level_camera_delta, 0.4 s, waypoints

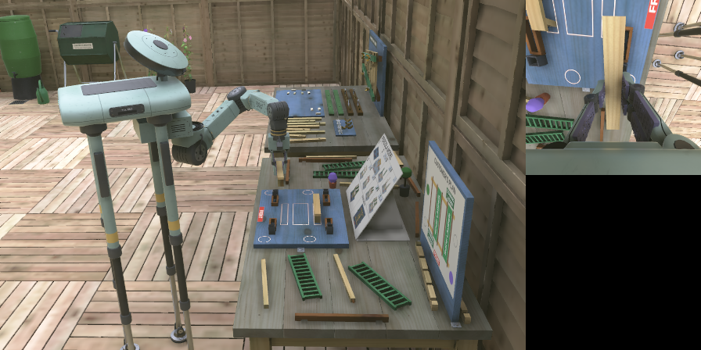R 34 821 1982, 0 100 0, -100 0 -2, 23. Base. Camera 962, -2 39 92, 100 4 0

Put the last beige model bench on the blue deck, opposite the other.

R508532387500507500477 B500500500
